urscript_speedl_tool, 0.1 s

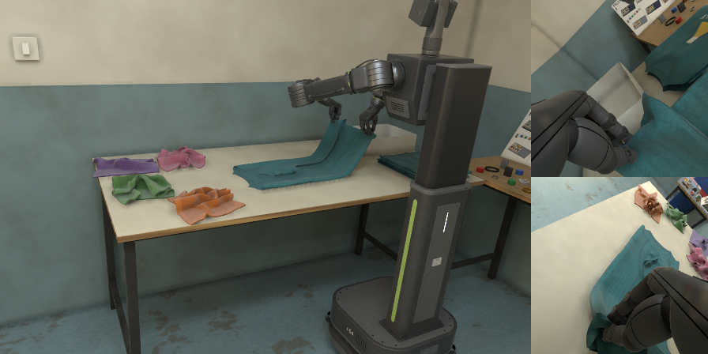R 475 470 1837, 15 99 8, -87 17 -47, 2, tips 12 27 105, 17 42 105, 4 43 105, -11 39 102, -24 40 92. L 359 471 2045, 16 98 8, -87 17 -46, 3, tips 13 -28 105, 19 -44 106, 5 -43 106, -11 -39 103, -24 -40 92. Base. Camera 658, 2 36 93, 100 -6 0

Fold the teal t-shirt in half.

speedl(in_tool([0.000, -0.013, 0.002, 0.00, 0.00, 0.00]), a=5) # right
rq_move(255) # right
set_thumb([0.000, 0.000, 0.000]) # right
set_index([0.000, 0.000, 0.000]) # right
set_middle([0.000, 0.000, 0.000]) # right
set_ring([0.000, 0.000, 0.000]) # right
set_little([0.000, 0.000, 0.000]) # right
speedl(in_tool([0.000, -0.013, 0.002, 0.00, 0.00, 0.00]), a=5) # left
rq_move(255) # left
set_thumb([0.000, 0.000, 0.000]) # left
set_index([0.000, 0.000, 0.000]) # left
set_middle([0.000, 0.000, 0.000]) # left
set_ring([0.000, 0.000, 0.000]) # left
set_little([0.000, 0.000, 0.000]) # left
set_base([0.000, 0.034, 0.00])
